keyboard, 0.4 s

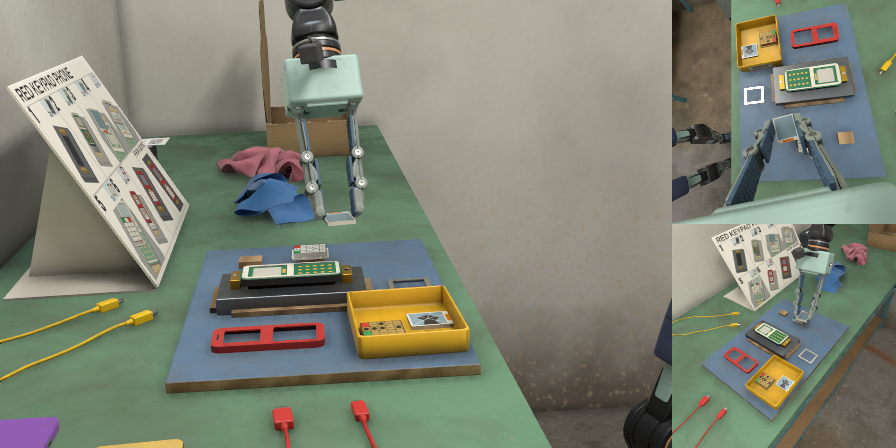R -11 274 1092, 9 89 -45, -98 1 -19, 35. Camera 375, -1 27 96, 100 4 0

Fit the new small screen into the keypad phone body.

> a14 s18 e16 x10
